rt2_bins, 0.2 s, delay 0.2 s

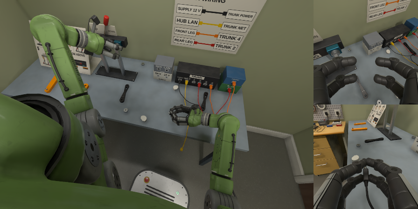R 449 65 870, 7 93 -36, 100 -8 0, 0, tips 18 -3 146, 18 6 147, -18 11 146, -18 -11 146. L 544 389 1105, 71 -30 -64, -39 -92 0, 32, tips 18 24 130, 18 -24 131, -18 -24 131, -18 23 131. Base. Camera 98 25 1490, 50 19 -84, 35 -94 0

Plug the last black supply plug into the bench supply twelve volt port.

0 128 128 128 128 128 128 255 128 128 128 128 128 128 128 128 128 128 128 128 128 128 128 128 128 128 191 128 128 128 128 128 128 128 128 128 128 128 128 127 134 127
